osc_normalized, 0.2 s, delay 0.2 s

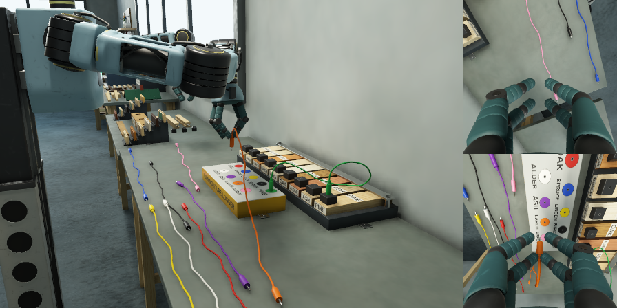R 445 -125 187, -1 -17 -98, 100 -2 -1, 14, tips 19 -15 131, 19 15 131, -19 8 130, -19 -10 131. L 443 365 228, -4 -8 -100, -91 42 0, 13, tips 19 15 131, 19 -15 131, -19 -15 131, -19 16 131. Base. Camera 94 -1110 419, 33 91 -27, 94 -34 -2

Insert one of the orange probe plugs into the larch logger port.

[0.003, -0.003, -0.142, -0.007, -0.002, 0.000, 0.75, 0.000, 0.000, 0.000, 0.000, 0.000, 0.000, 0.000, 0.000, 0.000, 0.000, 0.000, 0.000, 0.000, 0.000, 0.000, 0.000, 0.000, 0.000, 0.76, 0.000, 0.000, 0.000, 0.000, 0.000, 0.000, 0.000, 0.000, 0.000, 0.000, 0.000, 0.000, 0.000, 0.000, 0.000]
